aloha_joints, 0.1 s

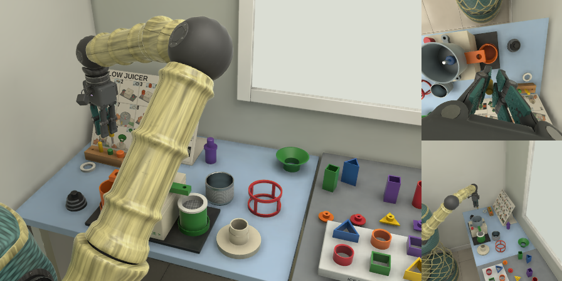R joints 139 15 55 100 -44 -70 85, 664 63 278, 1 0 -100, 41 91 0, 13. Torso joints 503. Base. Camera -293 -594 926, 80 28 -53, 32 -95 -1
[2.434, 0.264, 0.963, 1.747, -0.764, -1.230, 1.491, 0.12, 0.503, 0.000, 0.000, 0.000]

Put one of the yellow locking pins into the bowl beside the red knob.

[2.482, 0.355, 0.973, 1.840, -0.762, -1.264, 1.422, 0.08, 0.504, 0.000, 0.000, 0.000]
